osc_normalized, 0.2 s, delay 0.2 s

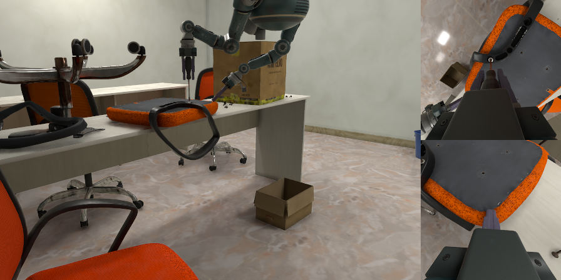R 305 131 832, 46 53 -71, 76 -65 0, 0. L 243 351 966, 0 0 -100, 62 78 0, 30. Camera -1031 1351 1075, 72 -64 -25, -67 -74 -1

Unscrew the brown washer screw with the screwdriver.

[0.000, 0.000, 0.000, 0.000, 0.000, 0.000, 1.00, -0.008, -0.003, -0.001, 0.002, 0.002, -0.699, 0.99]
